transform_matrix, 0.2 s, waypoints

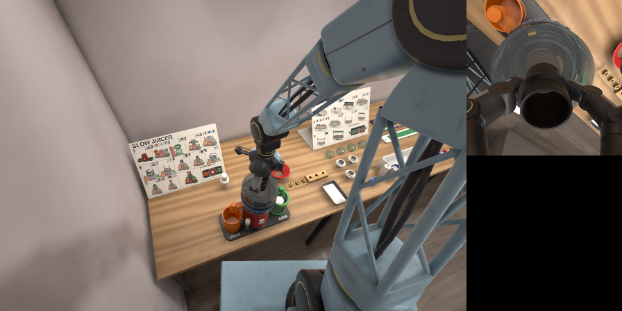R 464 96 313, 4 -2 -100, 89 -45 4, 42, tips 0 -33 175, 30 95 176, 0 32 178, -30 105 172. Base. Camera 17 203 984, 65 -1 -76, -1 -100 0
matrix: 0.455 0.889 0.041 0.464 0.890 -0.455 -0.019 0.096 0.002 0.045 -0.999 0.313; gripper: 0.042; thumb: 0.000 -0.033 0.175; index: 0.030 0.095 0.176; middle: 0.000 0.032 0.178; ring: -0.030 0.105 0.172
base: 0.000 0.000 0.000

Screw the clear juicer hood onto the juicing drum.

matrix: 0.739 0.673 0.031 0.464 0.674 -0.738 -0.032 0.096 0.002 0.045 -0.999 0.313; gripper: 0.027; thumb: 0.000 -0.002 0.163; middle: 0.000 -0.017 0.154; ring: -0.030 0.104 0.172
